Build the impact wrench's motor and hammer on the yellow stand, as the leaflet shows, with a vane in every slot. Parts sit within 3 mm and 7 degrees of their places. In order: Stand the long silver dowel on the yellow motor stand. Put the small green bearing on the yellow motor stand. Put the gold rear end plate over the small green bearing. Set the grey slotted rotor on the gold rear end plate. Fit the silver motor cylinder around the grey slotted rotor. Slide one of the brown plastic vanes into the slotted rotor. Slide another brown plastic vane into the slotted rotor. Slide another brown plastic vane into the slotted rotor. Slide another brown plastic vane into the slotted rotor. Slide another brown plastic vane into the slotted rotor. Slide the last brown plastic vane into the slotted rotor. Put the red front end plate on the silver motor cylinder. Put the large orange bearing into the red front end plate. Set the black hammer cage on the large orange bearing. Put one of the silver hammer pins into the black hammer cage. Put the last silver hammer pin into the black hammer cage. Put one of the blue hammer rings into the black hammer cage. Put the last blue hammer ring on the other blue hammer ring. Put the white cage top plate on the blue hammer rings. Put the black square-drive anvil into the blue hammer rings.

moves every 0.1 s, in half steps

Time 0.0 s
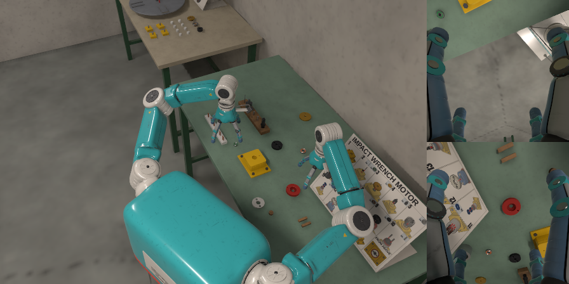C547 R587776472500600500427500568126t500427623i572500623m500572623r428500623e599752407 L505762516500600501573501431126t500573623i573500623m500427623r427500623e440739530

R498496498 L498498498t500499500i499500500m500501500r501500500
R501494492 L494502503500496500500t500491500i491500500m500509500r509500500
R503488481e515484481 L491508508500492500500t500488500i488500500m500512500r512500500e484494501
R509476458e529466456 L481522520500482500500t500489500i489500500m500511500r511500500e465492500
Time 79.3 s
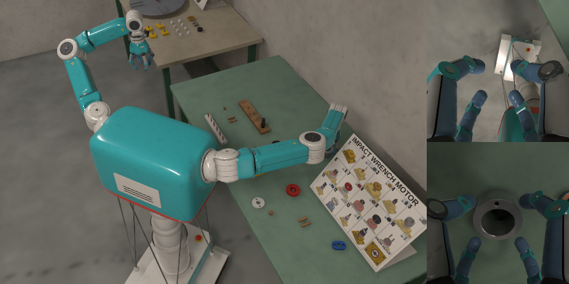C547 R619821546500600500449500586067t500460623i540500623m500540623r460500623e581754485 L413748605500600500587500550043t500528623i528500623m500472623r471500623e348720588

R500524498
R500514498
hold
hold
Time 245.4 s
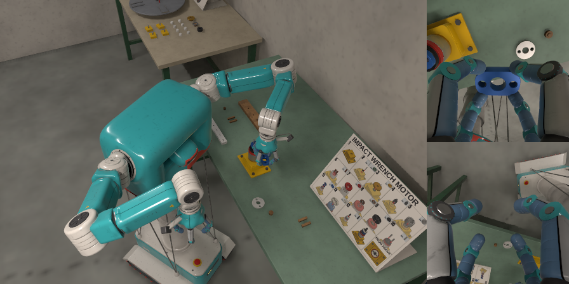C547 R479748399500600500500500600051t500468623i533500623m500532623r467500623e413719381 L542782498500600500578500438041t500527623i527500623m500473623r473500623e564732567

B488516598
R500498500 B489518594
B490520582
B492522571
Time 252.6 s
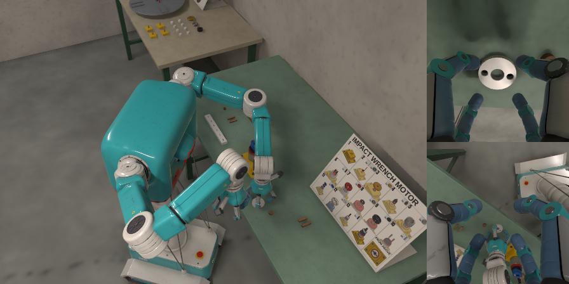C547 R508748417500600500468500595051t500468623i533500623m500532623r467500623e451719379 L538822478500600500596500471058t500536623i535500623m500464623r465500623e534756549

L498504500
hold
hold
L498496502
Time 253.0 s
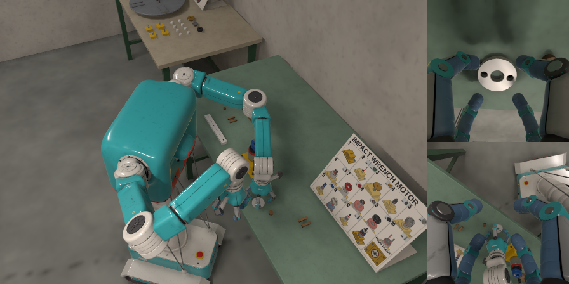C547 R508748417500600500468500595051t500468623i533500623m500532623r467500623e451719379 L538823478500600500596500471058t500536623i535500623m500464623r465500623e534756549

hold
L496500501500496500500
L494504499500492500500
L494510499500490500500
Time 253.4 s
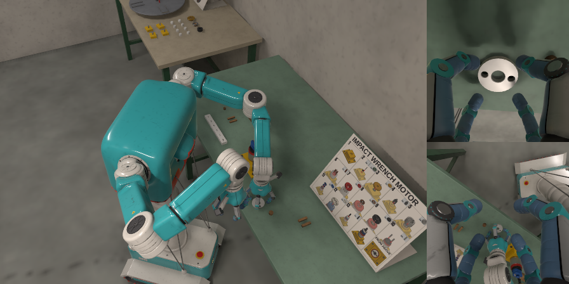C547 R508748417500600500468500595051t500468623i533500623m500532623r467500623e451719379 L537824478500600500597500475058t500536623i535500623m500464623r465500623e534757549

L496516501
L498518500
L498512500
L498506500
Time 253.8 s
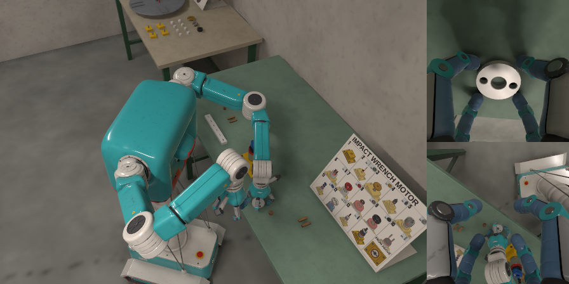C547 R508748417500600500468500595051t500468623i533500623m500532623r467500623e451719379 L537827478500600500597500477057t500536623i535500623m500465623r465500623e534759548

hold
hold
hold
Lt500495500i496500500m500504500r504500500
hold
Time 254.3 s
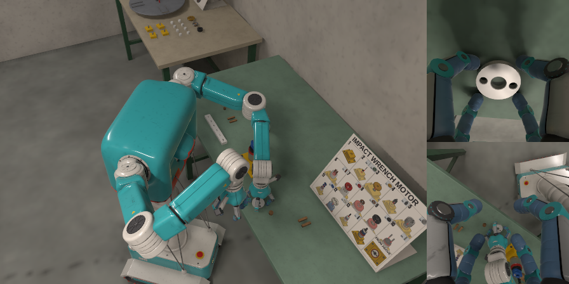C547 R508748417500600500468500595051t500468623i533500623m500532623r467500623e451719379 L537827478500600500597500477056t500535623i535500623m500465623r465500623e534759549

Lr504500500
Lt500498500i496500500m500504500r504500500
Lt500501500i496500500r504500500
Lm500504500r504500500
Lt500497499m500503499
Lt500492498i491500498m500509498r509500498
Lt500488497i486500496m500514496r515500496
Li485500495m500515496r516500495
Lr515500495
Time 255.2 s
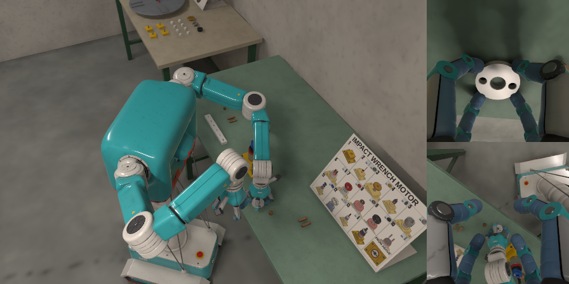C547 R508748417500600500468500595051t500468623i533500623m500532623r467500623e451719379 L537827478500600500597500477047t500530623i530500623m500469622r469500623e534759548

hold
L500496502m500514496
L500488502
L500482500
L498478498
L496482501
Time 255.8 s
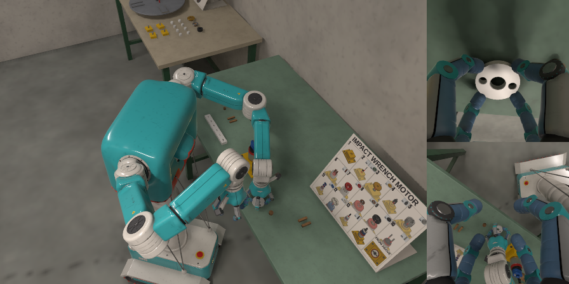C547 R508748417500600500468500595051t500468623i533500623m500532623r467500623e451719379 L537825478500600500597500477047t500530623i530500623m500469623r469500623e534758549

hold
hold
hold
L499488508500498500500
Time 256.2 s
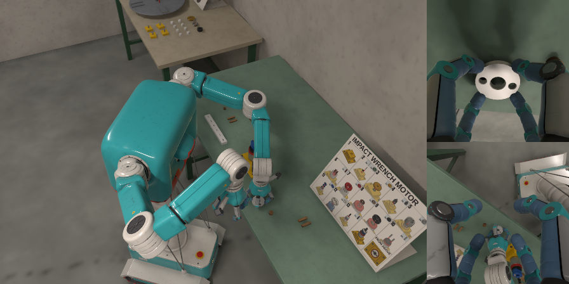C547 R508748417500600500468500595051t500468623i533500623m500532623r467500623e451719379 L537824478500600500597500477047t500530623i530500623m500469623r469500623e534757549

L499478518
L498460537500498500500
L499444553500496500500
L500428569500496500500
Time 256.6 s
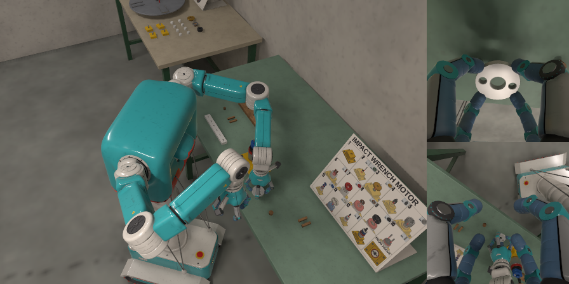C547 R508748417500600500468500595051t500468623i533500623m500532623r467500623e451719379 L537815487500600500598500479047t500530623i530500623m500469623r469500623e537753557

L497418580500496500500e519442584
Re500500500 L498414584500496500500
L498414584500496502500
L497422586502496502500i486499496r514499496
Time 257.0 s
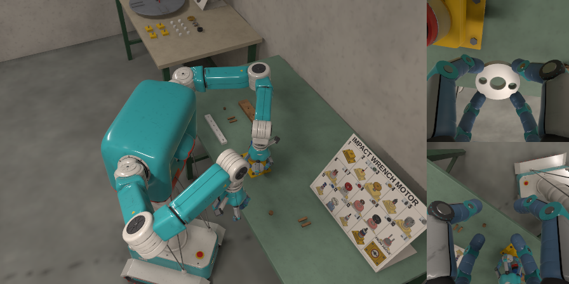C547 R508748417500600500468500595051t500468623i533500623m500532623r467500623e451720379 L537798505500600500598500482047t500530623i530500623m500469623r469500623e540742575

L498418585500494500500i486499496r514499496
L497434586i486499496r514499496
L497450580500496502500i486499495r514499495e485470576
L499466567i486499495r514499495e484478562
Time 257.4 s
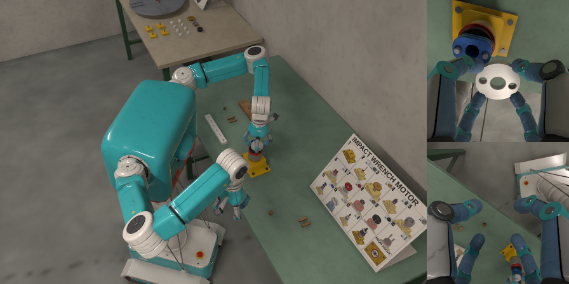C547 R508748417500600500468500595051t500468623i533500623m500532623r467500623e451719379 L537786523500600500599500485047t500530623i530500623m500469623r469500623e537734593

L499478555i486498495r514498495e485486553
L499502543500498500500i486498495r514498495
L500522533i486498496r514498496
R498496500 L499526518502498500500i486498496r514498496
